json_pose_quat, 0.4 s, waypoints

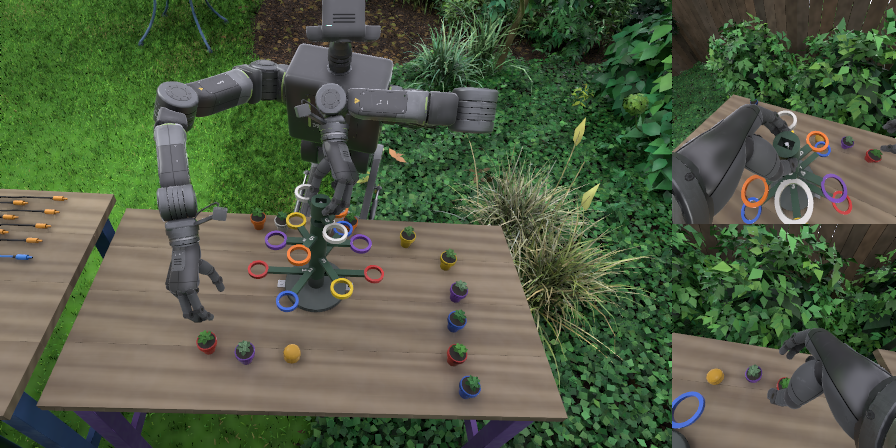R 734 -103 194, -1 42 -91, 100 1 0, 58, tips 15 10 124, 24 83 125, 6 84 125, -10 40 66, -21 39 59. L 506 72 325, 42 -28 -86, -57 -82 -1, 36, tips 15 -21 124, 24 -72 125, 7 -73 125, -10 -43 56, -22 -41 51. Base. Camera 1155 214 998, -66 -11 -74, -24 97 7
{"right": {"position": [0.734, -0.103, 0.194], "rotation": [0.154, -0.688, -0.693, -0.151], "gripper": 0.058, "thumb": [0.015, 0.010, 0.124], "index": [0.024, 0.083, 0.125], "middle": [0.006, 0.084, 0.125], "ring": [-0.010, 0.040, 0.066], "little": [-0.021, 0.039, 0.059]}, "left": {"position": [0.506, 0.072, 0.325], "rotation": [0.075, 0.921, -0.289, 0.252], "gripper": 0.036, "thumb": [0.015, -0.021, 0.124], "index": [0.024, -0.072, 0.125], "middle": [0.007, -0.073, 0.125], "ring": [-0.010, -0.043, 0.056], "little": [-0.022, -0.041, 0.051]}, "base": [0.000, 0.000, 0.000]}

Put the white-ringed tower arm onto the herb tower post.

{"right": {"position": [0.735, -0.103, 0.194], "rotation": [0.154, -0.688, -0.693, -0.150], "middle": [0.007, 0.084, 0.125], "ring": [-0.010, 0.041, 0.065]}, "left": {"position": [0.505, 0.072, 0.303], "rotation": [0.072, 0.928, -0.273, 0.243], "gripper": 0.021, "thumb": [0.017, -0.043, 0.119], "index": [0.022, -0.060, 0.122], "middle": [0.007, -0.063, 0.122], "ring": [-0.011, -0.043, 0.056]}}
